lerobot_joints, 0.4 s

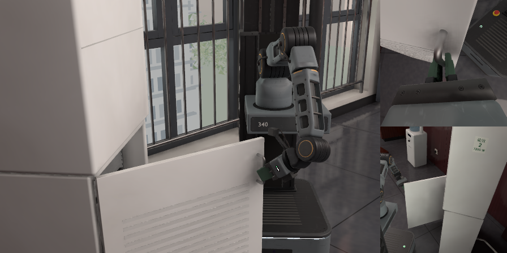R joints -7 63 86 142 -76 156, 474 -65 613, -45 -66 -60, -83 56 -1, 10. Torso joints 316. Camera 1643 -172 1160, -94 -10 -32, -9 100 -3
{"j1.pos": -6.7, "j2.pos": 62.6, "j3.pos": 85.7, "j4.pos": 141.5, "j5.pos": -76.3, "j6.pos": 156.1, "grip.pos": 11, "t1.pos": 316.5}

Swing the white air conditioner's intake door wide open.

{"j1.pos": -10.9, "j2.pos": 72.6, "j3.pos": 62.4, "j4.pos": 137.7, "j5.pos": -81.9, "j6.pos": 142.0, "grip.pos": 0, "t1.pos": 316.6}
